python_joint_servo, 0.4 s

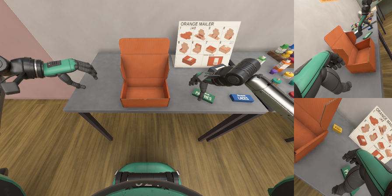R joints 27 59 -19 126 45 -77 36, 487 -246 882, 1 1 -100, 99 10 1, 87, tips 15 -4 124, 21 98 126, 4 97 125, -13 98 122, -28 96 106. L joints 15 42 16 115 94 -80 -42, 468 254 961, 22 -36 -90, -47 78 -43, 52, tips 15 -13 124, 21 -80 125, 4 -80 125, -12 -81 122, -27 -83 110. Torso joints 213. Base. Head 0 43. Camera 151 0 1254, 61 0 -79, 0 -100 0
right.servo_j([0.480, 1.036, -0.340, 2.203, 0.785, -1.341, 0.626])
right.gripper.move(0.087)
right.move_thumb(0.015, -0.004, 0.124)
right.move_index(0.021, 0.098, 0.126)
right.move_middle(0.004, 0.097, 0.125)
right.move_ring(-0.013, 0.098, 0.122)
right.move_little(-0.028, 0.096, 0.106)
left.servo_j([0.270, 0.740, 0.281, 2.000, 1.635, -1.390, -0.726])
left.gripper.move(0.052)
left.move_thumb(0.015, -0.013, 0.124)
left.move_index(0.021, -0.080, 0.125)
left.move_middle(0.004, -0.080, 0.125)
left.move_ring(-0.012, -0.081, 0.122)
left.move_little(-0.027, -0.083, 0.110)
torso.move(0.213)
base.move(0.000, 0.000, 0.000)
head.move(0.001, 0.751)

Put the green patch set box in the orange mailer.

right.servo_j([0.502, 0.997, -0.341, 2.122, 0.632, -1.451, 0.842])
right.move_middle(0.004, 0.098, 0.125)
right.move_ring(-0.013, 0.099, 0.122)
right.move_little(-0.028, 0.099, 0.106)
left.move_thumb(0.015, -0.014, 0.124)
left.move_index(0.021, -0.081, 0.125)
left.move_ring(-0.012, -0.080, 0.122)
